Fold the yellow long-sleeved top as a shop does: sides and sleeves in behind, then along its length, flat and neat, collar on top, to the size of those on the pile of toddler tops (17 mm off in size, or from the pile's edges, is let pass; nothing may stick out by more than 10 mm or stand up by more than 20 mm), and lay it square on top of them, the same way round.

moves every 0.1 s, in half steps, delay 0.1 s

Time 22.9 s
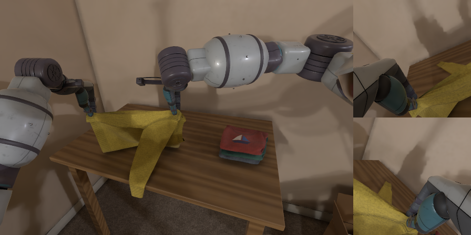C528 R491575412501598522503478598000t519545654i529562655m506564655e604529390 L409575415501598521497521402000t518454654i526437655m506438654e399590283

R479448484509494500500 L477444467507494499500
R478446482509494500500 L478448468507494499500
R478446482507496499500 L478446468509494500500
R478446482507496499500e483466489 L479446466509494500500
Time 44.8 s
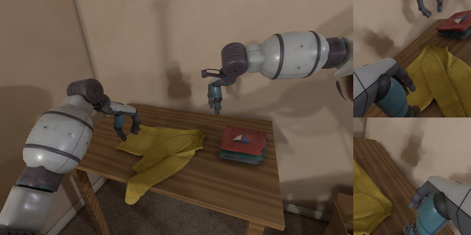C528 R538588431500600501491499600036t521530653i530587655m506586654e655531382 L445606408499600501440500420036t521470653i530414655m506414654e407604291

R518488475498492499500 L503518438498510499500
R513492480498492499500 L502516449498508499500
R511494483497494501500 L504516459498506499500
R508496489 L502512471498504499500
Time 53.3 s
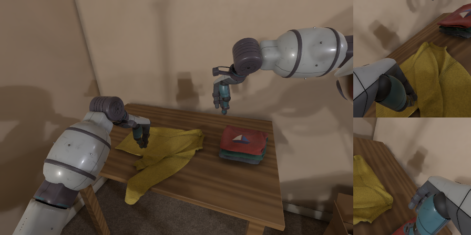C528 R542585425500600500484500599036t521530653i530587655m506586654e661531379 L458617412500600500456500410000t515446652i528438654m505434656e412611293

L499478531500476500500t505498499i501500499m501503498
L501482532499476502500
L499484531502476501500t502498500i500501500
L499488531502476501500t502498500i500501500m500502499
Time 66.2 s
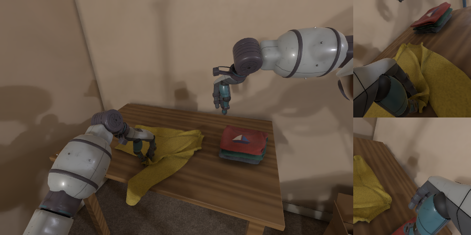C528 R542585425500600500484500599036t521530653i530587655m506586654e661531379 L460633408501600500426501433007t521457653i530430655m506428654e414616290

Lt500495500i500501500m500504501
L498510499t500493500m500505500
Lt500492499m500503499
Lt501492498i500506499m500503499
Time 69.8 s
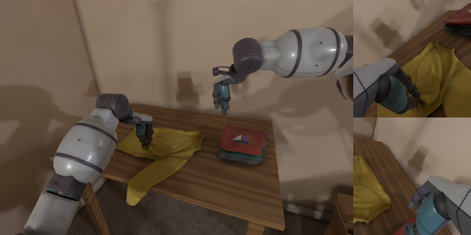C528 R542585425500600500484500599036t521530653i530587655m506586654e661531379 L459619417500600500454500411000t519452654i534438655m505434655e415612297

L502494508500492500500
L501490512500488500500
L500488516500484500500
L501486519500480500500
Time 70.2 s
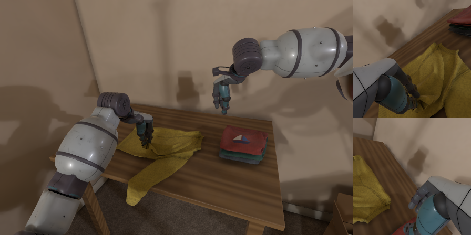C528 R542585425500600500484500599036t521530653i530587655m506586654e661531379 L459618419500600500461500408000t519452654i534438655m505434655e416611299

L501486523500478500500
L500488525500476500500
L500488525502476501500
L500490525502476501500
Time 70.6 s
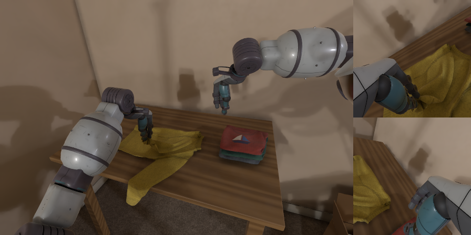C528 R542585425500600500484500599036t521530653i530587655m506586654e661531379 L459615424500600499477499403000t519452654i534438654m505434655e418610304

L500492525502476501500
L500496525500476500500
L499500527500476500500
L499502527502476501500
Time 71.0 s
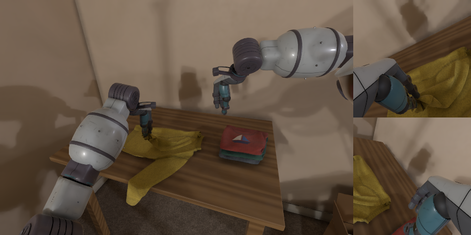C528 R542585425500600500484500599036t521530653i530587655m506586654e661531379 L459613429501600499495500400000t518452654i534438654m505434655e421610309

L498502526501476503500
L498500526499476502500
L497502528500476500500
L497504528502476501500
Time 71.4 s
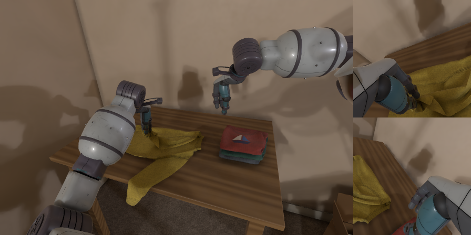C528 R542585425500600500484500599036t521530653i530587655m506586654e661531379 L459614435500600499511499401000t518452654i534438654m505433655e424609313

L498504529502476501500
L497502528502476501500e516490525
L497502528499476502500
L495504527499474502500
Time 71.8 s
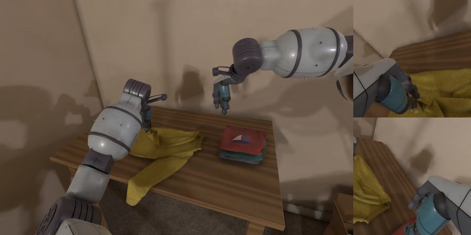C528 R542585425500600500484500599036t521530653i530587655m506586654e661531379 L458614441500600500531500405000t518452654i534439654m505433655e429608319

L497508528502476501500
L497510528502476501500
L495512527500476500500
L497514528500476500500
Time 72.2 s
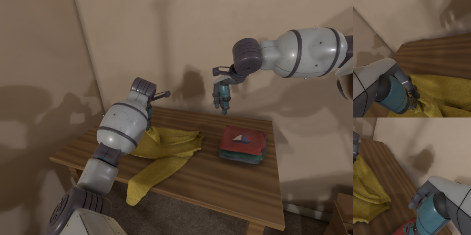C528 R542585425500600500484500599036t521530653i530587655m506586654e661531379 L457616447500600500548500412000t518452654i533439654m505433655e435607325

L494518528501476503500
L494520528501476503500
L492524528502476501500
L494526528500476500500
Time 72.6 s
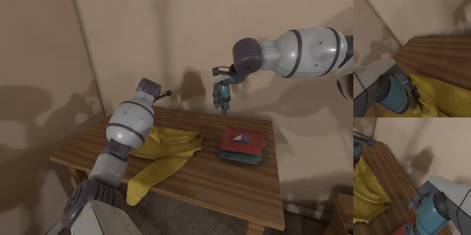C528 R542585425500600500484500599036t521530653i530587655m506586654e661531379 L456620454500600500563500422000t517452654i533439654m505433655e441607330

L492526528499478502500
L491524525501480503500
L490524522502482501500
L492520519502486501500
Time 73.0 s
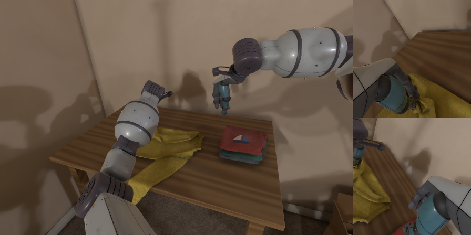C528 R542585425500600500484500599036t521530653i530587655m506586654e661531379 L454626459500600500575500433000t517452654i533439654m505433655e447606335

L492514514500490500500
L495510509
L498506504502498501500
hold
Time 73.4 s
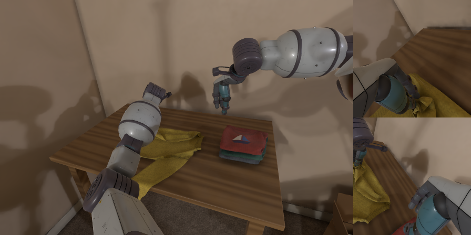C528 R542585425500600500484500599036t521530653i530587655m506586654e661531379 L452628462500600500579499438000t517452654i533439654m505433655e449606336

hold
hold
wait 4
L500498500500502500500
L500496500498506499500
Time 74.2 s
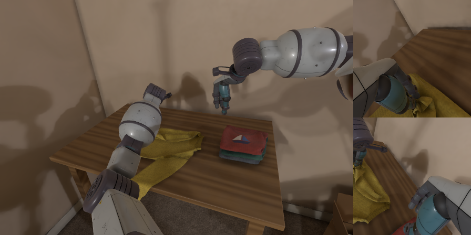C528 R542585425500600500484500599036t521530653i530587655m506586654e661531379 L452629462500600500579500438000t517452654i533439654m505433655e449606336

L500494500497512501500e488492498
L499492502499516502500
L500492500500522500500
L500490500498526499500
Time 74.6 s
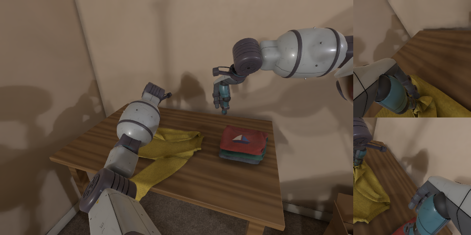C528 R542585425500600500484500599036t521530653i530587655m506586654e661531379 L452627462499600499572500431000t517452654i533439654m505433655e446605335

L500488500497530501500
L502486501497534501500
L500490500497534501500
L500490500497534501500
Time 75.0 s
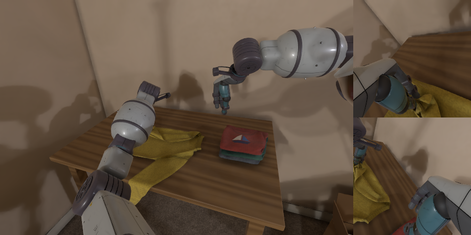C528 R542585425500600500484500599036t521530653i530587655m506586654e661531379 L453625462498600497554499416000t517452654i533439654m505433655e442604333

L500490500496534500500
L500492500496534500500
L500494500497534501500e483486493
L502496501497534501500
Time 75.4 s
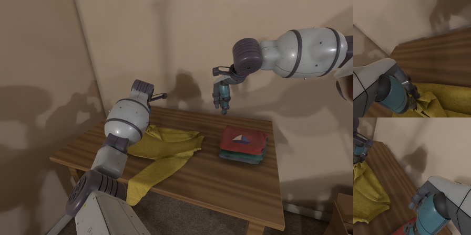C528 R542585425500600500484500599036t521530653i530587655m506586654e661531379 L453623462496600495531496405000t518451654i533439654m505433655e439602332

L499494502497534501500
L500498500496534503500
L500498500496534503500
L502498501496534503500
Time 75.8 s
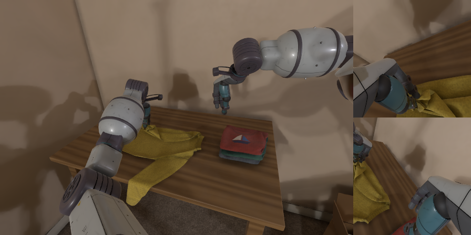C528 R542585425500600500484500599036t521530653i530587655m506586654e661531379 L452622462492599494506494400000t518451654i534439654m505433655e438599332

L501496503498534504500
L502498501497534505500
L502498501497534505500
L502498501495534504500
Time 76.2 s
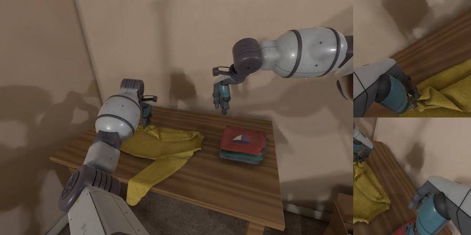C528 R542585425500600500484500599036t521530653i530587655m506586654e661531379 L453622462487599494480492402000t518451654i534439654m505433655e438597333

L500498500497534505500
L500500500497534505500
L500500500497534505500
L502498501499534506500
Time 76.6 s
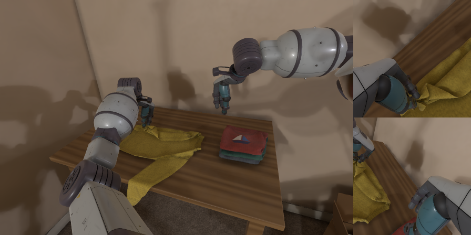C528 R542585425500600500484500599036t521530653i530587655m506586654e661531379 L453622462482598496457488411000t518451654i534439654m505433655e439594335

L500500500499534506500
L500502500498534508500
L502502501498536508500
L502502501499536506500
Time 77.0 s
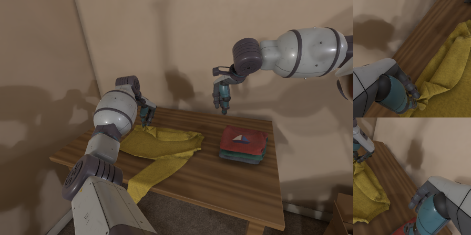C528 R542585425500600500484500599036t521530653i530587655m506586654e661531379 L452622462476597500438485423000t518451654i534439654m505433655e440592336

L500502500501534507500
L500504500501534507500
L499506502501534507500e504484509
L499506502501534507500
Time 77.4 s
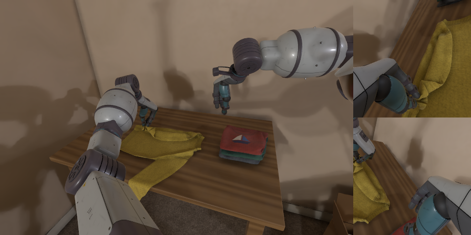C528 R542585425500600500484500599036t521530653i530587655m506586654e661531379 L452622463472596508419481444000t518451654i534439654m505433655e442589339

L498506499502534508500
L500506500502534508500
L498508499501534507500
L500508500502534505500
